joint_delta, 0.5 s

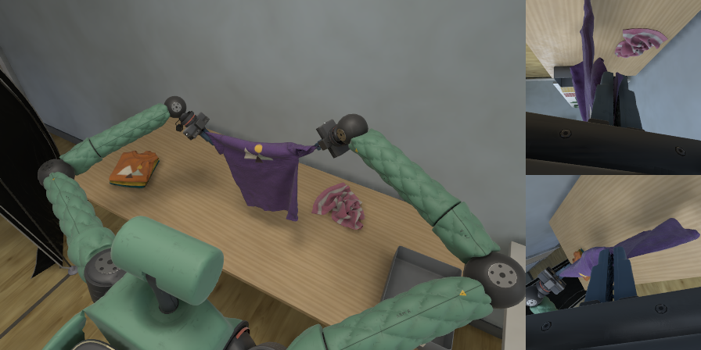R joints 119 45 -96 108 -71 58 86, 763 -55 560, 35 54 -77, -23 -75 -63, 4. L joints 81 73 -68 102 121 -71 -67, 760 409 388, 20 -67 -71, 97 3 25, 3. Torso joints 698. Base. Camera -149 -352 1332, 62 35 -70, 50 -86 1

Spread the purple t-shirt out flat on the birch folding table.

R500524464521484488590501 L599495494516412455600501 T502 B500500500
